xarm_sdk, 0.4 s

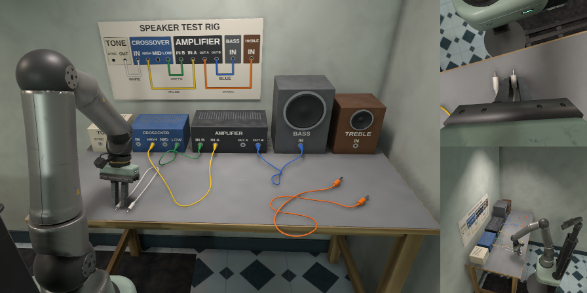R 351 6 816, -34 7 -94, 21 98 0, 19. Base. Camera -379 -356 1431, 87 5 -49, 4 -100 -3
arm.set_servo_cartesian([350.6, 5.8, 816.1, -179.8, -20.0, 167.7])
arm.set_gripper_position(150)
base.move(0.0, 0.0, 0.0)

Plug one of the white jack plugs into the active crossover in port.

arm.set_servo_cartesian([350.7, 5.8, 816.8, -179.8, -20.0, 167.7])
arm.set_gripper_position(3)
base.move(0.0, -0.1, 0.0)
